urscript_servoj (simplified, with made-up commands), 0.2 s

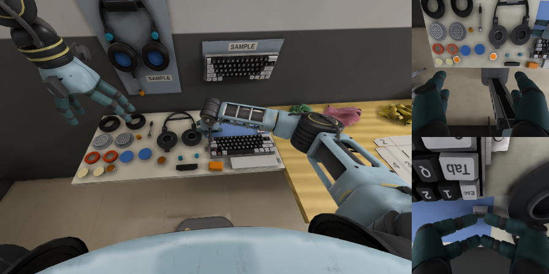R joints 69 22 -87 86 -129 77 161, 550 -53 14, 36 -2 -93, 4 100 0, 8, tips 19 -12 110, 19 13 110, -19 7 108, -19 -6 108. L joints 122 61 -95 114 -66 104 -35, 396 240 302, 0 0 -100, 0 -100 0, 112, tips 19 66 131, 19 -66 131, -19 -66 131, -19 66 131. Torso joints 718. Camera 126 -4 557, 57 -5 -82, -8 -100 0
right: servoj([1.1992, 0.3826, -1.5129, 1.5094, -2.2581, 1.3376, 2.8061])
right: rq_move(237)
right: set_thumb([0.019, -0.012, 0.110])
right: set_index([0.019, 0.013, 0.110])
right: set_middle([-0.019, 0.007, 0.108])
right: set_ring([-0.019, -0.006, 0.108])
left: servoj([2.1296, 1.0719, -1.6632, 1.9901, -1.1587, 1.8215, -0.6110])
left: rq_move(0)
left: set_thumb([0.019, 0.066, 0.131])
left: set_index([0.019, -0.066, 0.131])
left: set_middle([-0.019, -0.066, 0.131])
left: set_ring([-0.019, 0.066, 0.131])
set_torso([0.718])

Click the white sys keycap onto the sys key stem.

right: servoj([1.2134, 0.3881, -1.5019, 1.5256, -2.2455, 1.3584, 2.8045])
right: rq_move(255)
right: set_thumb([0.019, -0.008, 0.108])
right: set_index([0.019, 0.007, 0.107])
right: set_middle([-0.019, 0.005, 0.106])
right: set_ring([-0.019, -0.005, 0.106])
